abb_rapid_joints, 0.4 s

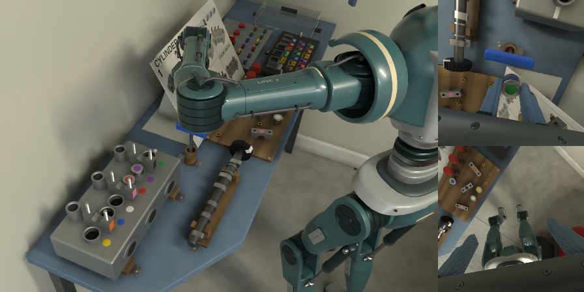R joints 120 32 -87 112 -59 97 -98, 342 -86 416, 0 0 -100, 0 -100 0, 110. L joints 87 83 -99 111 86 -80 -22, 376 412 171, 0 0 -100, 77 64 0, 28. Torso joints 476. Base. Camera -415 815 942, 59 -37 -72, -47 -88 7
T_ROB_R: MoveAbsJ [120.0,32.3,-87.3,112.2,-59.2,97.0,-97.6], vmax, fine, tool0;
T_ROB_R: g_MoveTo 110.0;
T_ROB_L: MoveAbsJ [87.5,83.2,-98.5,111.0,85.9,-79.7,-22.2], vmax, fine, tool0;
T_ROB_L: g_MoveTo 28.3;
Set_torso [475.8];
Set_base [0.0,0.0,0.0];

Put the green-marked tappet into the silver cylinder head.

T_ROB_L: MoveAbsJ [87.6,94.4,-94.8,104.8,88.3,-83.1,-39.8], vmax, fine, tool0;
T_ROB_L: g_MoveTo 1.3;
Set_base [0.0,-0.2,0.0];
